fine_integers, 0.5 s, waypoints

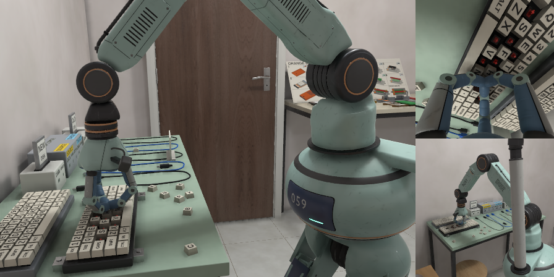R 508 -94 879, 2 0 -100, 94 -34 2, 0, tips 0 -6 130, 6 3 131, -6 3 130. Base. Camera 646 564 1173, -48 -85 -23, -87 49 -2
50760,-9394,87882,25613,18040,288,0,0,-650,13024,551,296,13052,-565,259,13034,0,0,0

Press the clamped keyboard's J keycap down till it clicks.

50541,-9512,87775,25461,18435,92,14,0,-143,12516,-449,-298,12052,433,-233,12028,2,-2,-1
